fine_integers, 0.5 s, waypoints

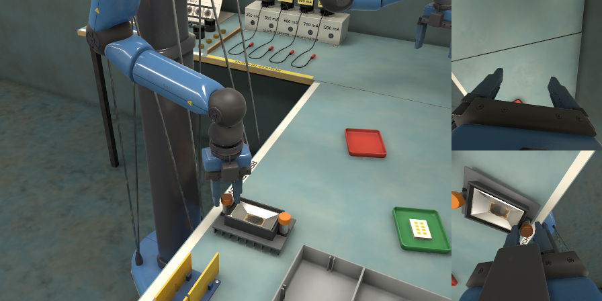R 224 -224 70, 0 0 -100, -71 -71 0, 34. L 457 548 204, 4 2 -100, 96 -28 4, 94. Base. Camera 634 -848 712, -45 69 -57, 83 55 0
22376,-22369,6977,28991,-12051,13,3434,45653,54774,20377,25063,18799,784,9400,0,0,0

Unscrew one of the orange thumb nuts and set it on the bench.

22402,-22364,6925,18520,-25334,-17,3434,45656,54772,20377,25063,18799,784,9400,-7,6,1
